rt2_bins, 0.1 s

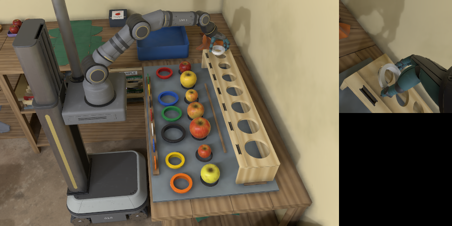R 657 204 167, 1 0 -100, 99 13 1, 67, tips 13 -1 105, 18 80 107, 4 77 105. Base. Camera 281 -1105 1028, 7 71 -70, 100 -10 0

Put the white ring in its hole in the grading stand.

0 130 129 123 128 129 129 91 128 128 128 128 128 128 128 128 128 128 128 128
